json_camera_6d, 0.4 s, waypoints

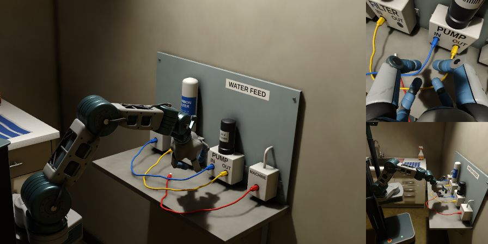R 35 143 1724, 22 56 80, 41 69 -59, 39, tips 0 -29 157, 29 0 157, 0 29 157, -29 0 157. Base. Camera 1698, 4 -94 -34
{"arm": {"position": [0.035, 0.143, 1.724], "rotation": [0.884, -0.460, 0.081, 0.414, 0.690, -0.594], "gripper": 0.039, "thumb": [0.000, -0.029, 0.157], "index": [0.029, 0.000, 0.157], "middle": [0.000, 0.029, 0.157], "ring": [-0.029, 0.000, 0.157]}, "base": [0.000, 0.000, 0.000]}

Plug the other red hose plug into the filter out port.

{"arm": {"position": [-0.052, 0.150, 1.780], "rotation": [0.811, -0.539, 0.230, 0.579, 0.675, -0.457], "gripper": 0.039, "thumb": [0.000, -0.029, 0.158], "index": [0.029, 0.000, 0.158], "middle": [0.000, 0.029, 0.158], "ring": [-0.029, 0.000, 0.157]}, "base": [0.000, 0.000, 0.000]}
